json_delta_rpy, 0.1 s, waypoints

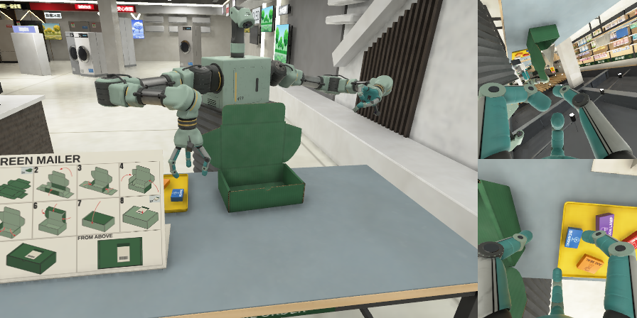R 325 -429 122, 0 0 -100, -82 -57 0, 87, tips 0 -52 146, 44 26 146, -44 25 147. L 461 328 273, 14 -96 -24, 97 18 -16, 9, tips 0 0 147, 16 -10 108, -17 -9 108. Base. Camera 1152 -873 553, -72 57 -39, 61 79 2

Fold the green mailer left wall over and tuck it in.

{"right": {"position": {"x": 41.9, "y": 34.7, "z": -0.9}, "rotation": {"roll": 0.2, "pitch": -0.4, "yaw": 13.4}, "grip": 0.62, "thumb": {"thumb_x": 0.0, "thumb_y": -0.2, "thumb_z": 0.1}, "index": {"index_x": -0.1, "index_y": 0.4, "index_z": -0.2}, "middle": {"middle_x": -0.4, "middle_y": 0.3, "middle_z": -0.3}}, "left": {"position": {"x": -0.6, "y": -0.2, "z": 0.5}, "rotation": {"roll": 0.3, "pitch": 0.2, "yaw": 0.1}, "index": {"index_x": -0.1, "index_y": 0.0, "index_z": -0.5}, "middle": {"middle_x": 0.1, "middle_y": -0.2, "middle_z": 1.3}}, "base": {"forward": 0.0, "left": -0.1, "turn_left": 0.0}}
